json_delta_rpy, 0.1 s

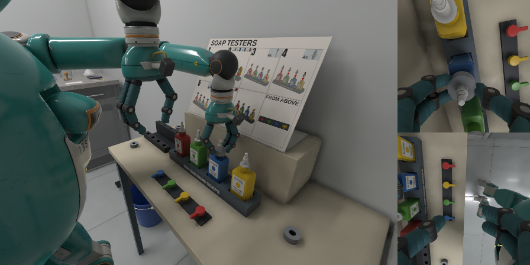R 295 -122 275, -1 0 -100, -96 -29 1, 49, tips 0 -33 145, 12 32 147, -12 32 146. L 487 -106 141, 0 0 -100, -100 4 0, 26, tips 0 21 145, 12 -24 146, -12 -21 146. Base. Camera 205 -490 427, 43 78 -44, 87 -48 0

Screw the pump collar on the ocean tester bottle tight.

{"left": {"grip": 0.09, "thumb": {"thumb_x": 0.0, "thumb_y": 6.2, "thumb_z": 2.6}, "index": {"index_x": 0.0, "index_y": -5.5, "index_z": 2.0}, "middle": {"middle_x": 0.0, "middle_y": -4.5, "middle_z": 1.5}}}
